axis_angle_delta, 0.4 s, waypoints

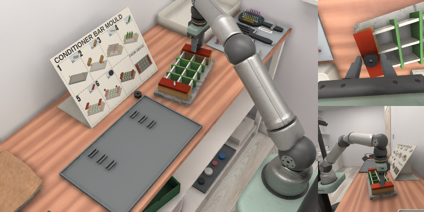R 609 -290 92, 0 0 -100, 1 100 0, 42. Camera -25 836 1062, 41 -55 -72, -80 -60 0

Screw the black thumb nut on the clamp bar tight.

position: 0.0 0.0 0.0; rotation: 0.00 0.00 1.00 46.9
